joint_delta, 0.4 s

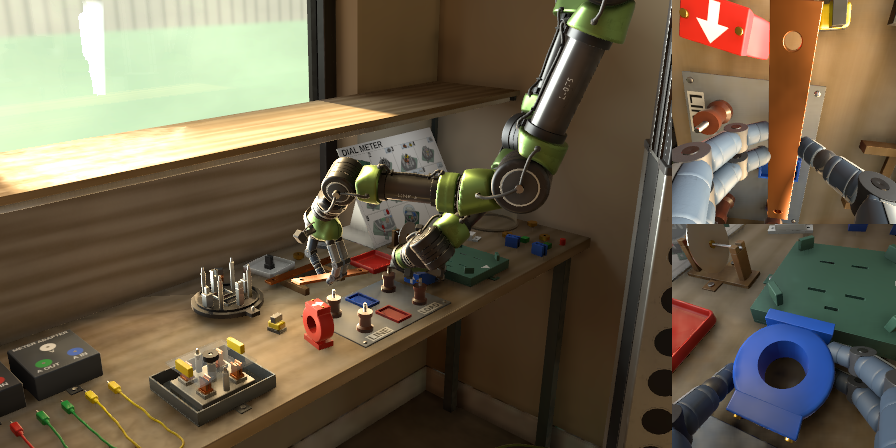R joints -46 15 44 -62 -81 -125, 412 -109 27, -11 -79 -61, -99 12 3, 68, tips 0 -43 145, 12 42 147, -12 42 147. L joints -5 11 80 21 -58 150, 584 140 109, -5 -4 -100, 86 -50 -3, 19, tips 0 18 145, 12 -18 146, -12 -18 146. Torso joints 764. Base. Camera 208 1437 702, 25 -91 -33, -97 -26 -1

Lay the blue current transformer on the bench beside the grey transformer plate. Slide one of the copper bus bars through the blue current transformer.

R501426704513454411485t500520497i500483498m500482498 L500499502500499500485t500484494i500513495m500515494 B500500500
